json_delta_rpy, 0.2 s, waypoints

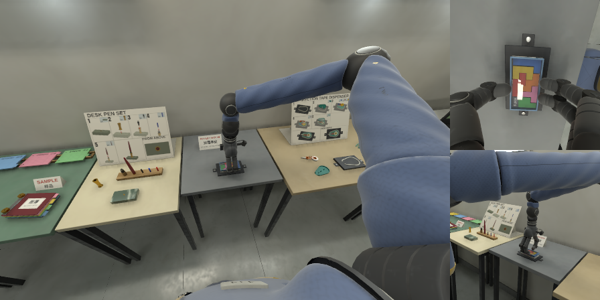R 675 -168 814, 0 0 -100, -100 5 0, 48, tips 0 -36 160, 15 35 161, -15 35 161. Camera 138 -24 1445, 71 -16 -68, -22 -98 0

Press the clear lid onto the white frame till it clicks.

{"arm": {"position": {"x": -1.1, "y": -0.4, "z": -3.7}, "rotation": {"roll": 0.0, "pitch": -0.1, "yaw": 0.0}, "grip": 0.22, "thumb": {"thumb_x": 0.0, "thumb_y": 4.2, "thumb_z": -1.4}, "index": {"index_x": 0.0, "index_y": -4.0, "index_z": -1.0}, "middle": {"middle_x": 0.0, "middle_y": -3.0, "middle_z": -1.1}}}
